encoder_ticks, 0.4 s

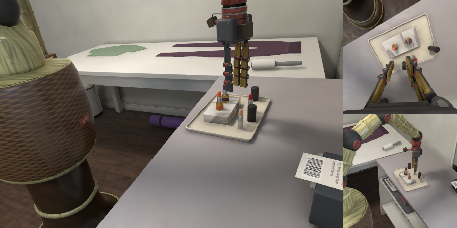R joints -3 35 25 74 0 46 43, 705 35 128, 0 0 -100, 64 77 0, 39. Torso joints 237. Camera 671 -639 384, -22 86 -46, 98 18 -12
2014,2447,2333,2888,2045,2566,2539,39,237

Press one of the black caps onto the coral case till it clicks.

2027,2549,2307,2791,2043,2586,2553,39,237
